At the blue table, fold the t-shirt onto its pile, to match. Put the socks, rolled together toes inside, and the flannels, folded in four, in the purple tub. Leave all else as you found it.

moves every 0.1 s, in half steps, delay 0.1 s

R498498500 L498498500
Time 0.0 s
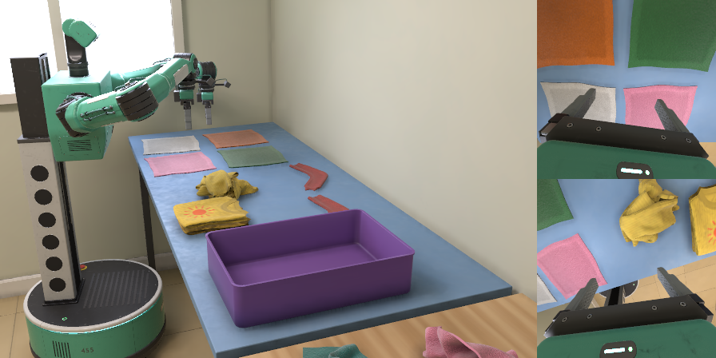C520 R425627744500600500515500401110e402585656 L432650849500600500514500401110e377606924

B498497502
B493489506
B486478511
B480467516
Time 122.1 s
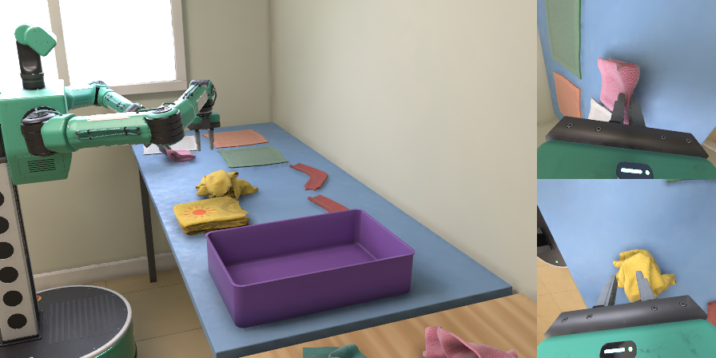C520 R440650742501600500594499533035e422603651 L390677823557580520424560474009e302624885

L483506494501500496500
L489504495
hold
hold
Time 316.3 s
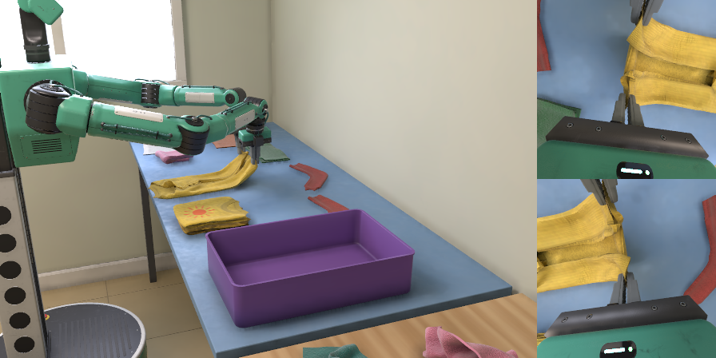C520 R485663745498599516592496539005e439611656 L471663775510599488408505460006e377611815

R495460495500502498500 L497458497
R495456495 L495456497502502499500
R493456494499500498500 L495456497
R493456496499500498500 L495456497
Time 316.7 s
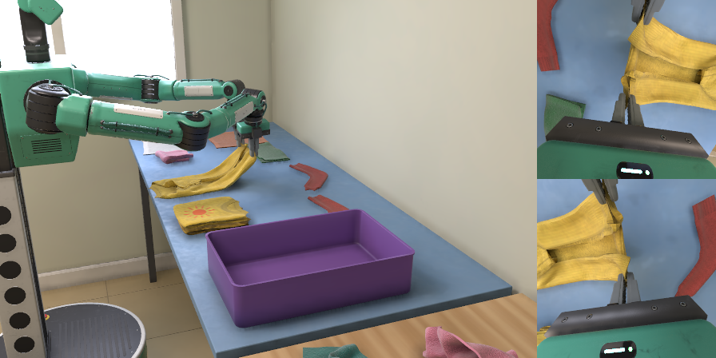C520 R484655745499599516592495538005e440606654 L470655774511599489408506461006e378606816

R495460497500502498500 L495458497
R495464497 L497460497502502499500
R495468495500500498500 L497466497
R497474495 L497474497
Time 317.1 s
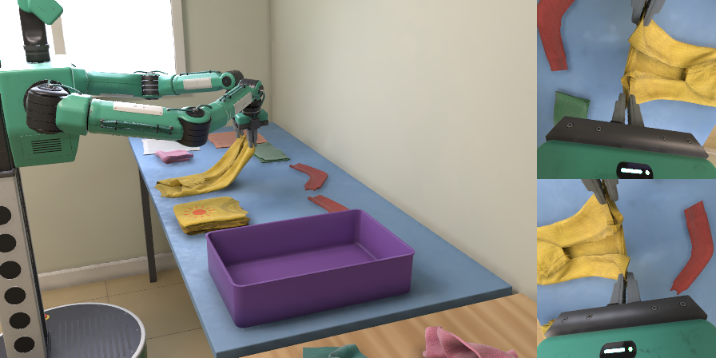C520 R483647744501599515593493537005e441603653 L470646774511599490408507462006e378603817

R497484497 L499484498
L499494498
hold
hold
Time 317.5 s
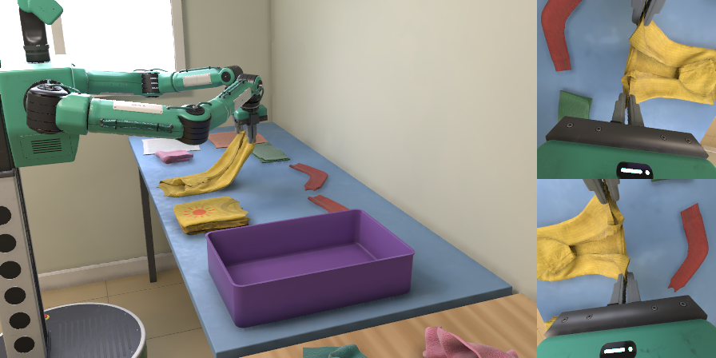C520 R483644744501599516592493537005e441603653 L470644774511599490408507462006e378602817

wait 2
R489498495500500498500 L487498495500500498500
R478496491 L478496491501500496500
R470494487501502496500 L472496489501500496500
R468494486503502497500 L468496486501500496500
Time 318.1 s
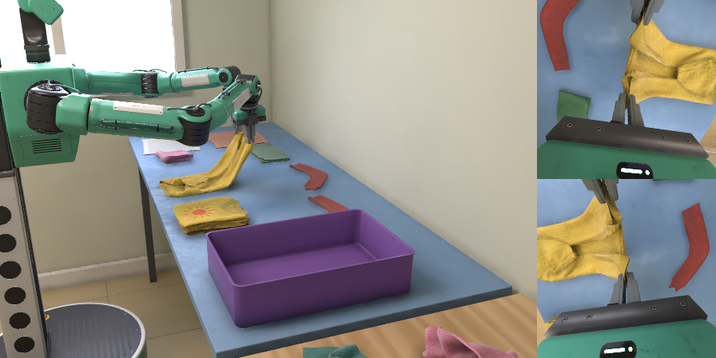C520 R480644743503599516592492537005e442604649 L467644773513599490408509462006e376603819

R467496484503500497500 L467498484501498496500
R464498485503500497500e503504472 L465498483499498496500
R461498484501500496500 L461498484499500496500
R459496484501500494500 L459496482501500496500e481498518
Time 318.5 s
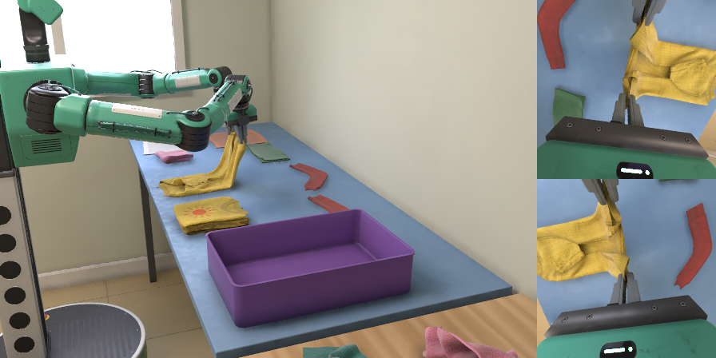C520 R472644740506598518592488536005e442605642 L460644770516598490408511461006e371605824

R455498481503500495500 L457496481501500496500e482500516
R456498479503500497500 L455498481501500496500e480506516
R453498481503500495500 L453498481501500494500
R451500480503502495500 L454500479501500494500
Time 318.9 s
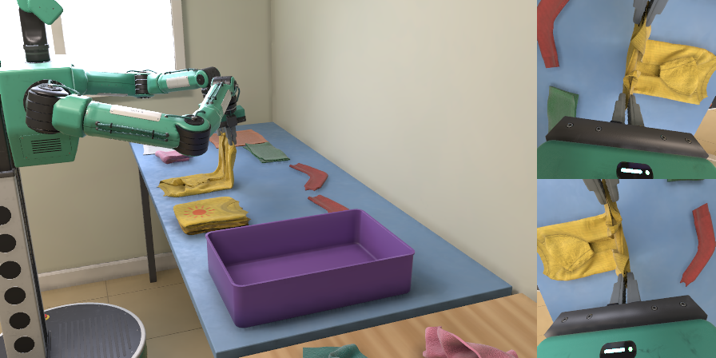C520 R463643736510598520592483536005e442607635 L450643766520598491409515461006e366605828

R449502480502502492500 L451502480502500492500
R450504478502500490500 L450504478502498490500
R448508477504500491500 L448508477502498490500
R448512477504500491500 L448512477502500490500
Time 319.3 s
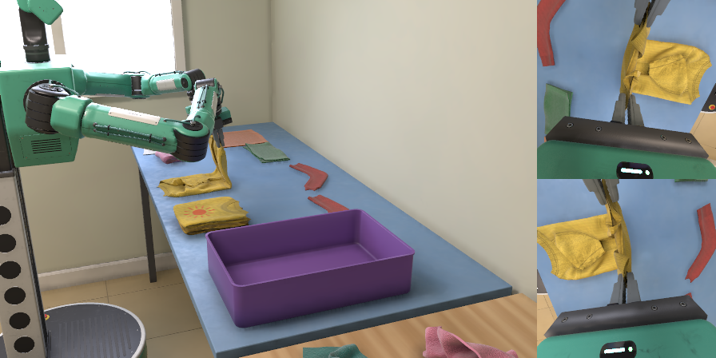C520 R452644732516596522591477535005e442610629 L440644761527596493411522461006e360607832

R448516477503500488500 L448516477505500489500
R450518478503502488500 L450518478505500489500
R451520480504502491500 L451520480505500489500
R453522481504500491500 L453522481504498491500
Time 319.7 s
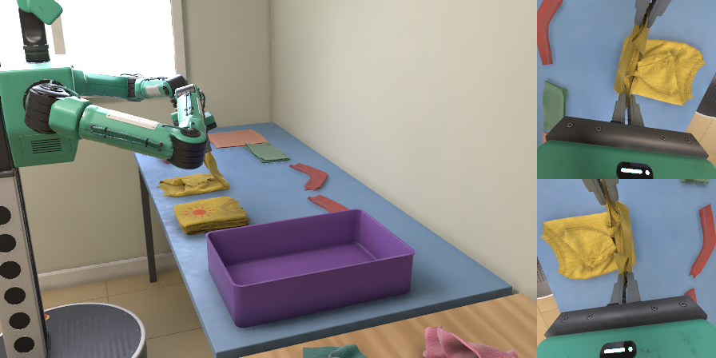C520 R441648727525594525589468533005e440614624 L429648757535594496413530462006e355611834

R455526481503500488500 L457528481502498490500
R457530481503500488500 L459532482503500488500
R459534482504500491500 L461536482505500489500
R463536485504502491500 L465534483504500491500
